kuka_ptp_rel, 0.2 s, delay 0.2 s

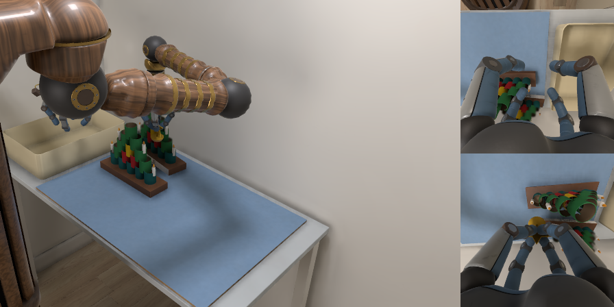R joints 14 73 -88 97 73 -94 41, 609 102 272, 0 0 -100, 76 65 0, 7, tips 0 -13 178, 13 -1 178, 0 13 178, -13 0 178. L joints 85 85 -109 138 72 -81 10, 429 369 252, 0 -1 -100, -70 71 -1, 74, tips 0 47 179, 48 0 178, 0 -47 179, -47 0 179. Torso joints 448. Base. Camera -380 -985 1021, 69 52 -50, 63 -77 7

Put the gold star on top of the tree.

R: PTP_REL {A1 -4.25, A2 1.97, A3 1.38, A4 -1.97, A5 1.91, A6 -0.99, A7 0.91}
R: GRIP(0.0)
L: PTP_REL {A1 0.06, A2 0.05, A3 0.04, A4 0.14, A5 0.02, A6 -0.03, A7 0.07}
L: GRIP(74.7)
SET_torso({t1 -1.0})
